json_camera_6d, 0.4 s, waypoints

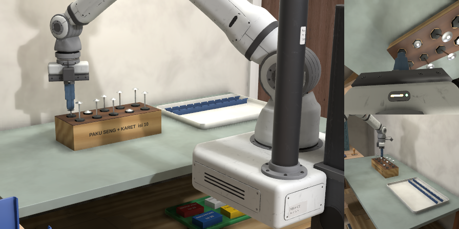R -290 -29 1636, 0 96 27, 99 -5 16, 0. Base. Camera 506, 0 -97 -26
{"arm": {"position": [-0.290, -0.029, 1.636], "rotation": [-0.163, -0.264, 0.951, 0.987, -0.045, 0.156], "gripper": 0.000}, "base": [0.000, 0.000, 0.000]}

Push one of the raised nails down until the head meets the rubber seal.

{"arm": {"position": [-0.290, 0.001, 1.644], "rotation": [-0.163, -0.256, 0.953, 0.987, -0.044, 0.157], "gripper": 0.000}, "base": [0.000, 0.000, 0.000]}
